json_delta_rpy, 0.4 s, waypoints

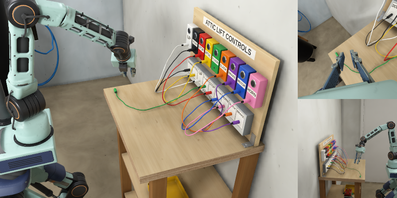R 467 170 145, 25 56 -79, 91 -41 0, 25. Base. Camera 159 -1032 823, 27 79 -55, 95 -32 0

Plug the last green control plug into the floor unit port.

{"arm": {"position": {"x": -55.3, "y": 61.3, "z": -87.1}, "rotation": {"roll": 0.1, "pitch": 0.3, "yaw": 13.6}}, "base": {"forward": -0.1, "left": 0.0, "turn_left": 0.0}}
